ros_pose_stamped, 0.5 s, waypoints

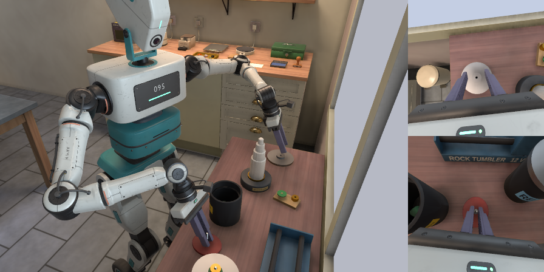R 505 -146 25, 41 8 -91, 20 -98 0, 13. L 454 422 70, 38 17 -91, 40 -91 0, 52. Base. Camera 888 -587 779, -57 63 -53, 74 67 0
right_pose: {position: {x: 0.5052, y: -0.1462, z: 0.0249}, orientation: {x: -0.972, y: -0.099, z: -0.211, w: 0.021}}
right_gripper: {position: 0.0128}
left_pose: {position: {x: 0.4541, y: 0.4224, z: 0.0701}, orientation: {x: -0.957, y: -0.202, z: -0.205, w: 0.043}}
left_gripper: {position: 0.0520}
base: {forward: 0.0000, left: 0.0000, turn_left: 0.000}

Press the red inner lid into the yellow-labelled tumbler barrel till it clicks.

right_pose: {position: {x: 0.5021, y: -0.1388, z: 0.1083}, orientation: {x: -0.974, y: -0.130, z: -0.187, w: 0.021}}
right_gripper: {position: 0.0093}
base: {forward: -0.0001, left: 0.0000, turn_left: 0.000}
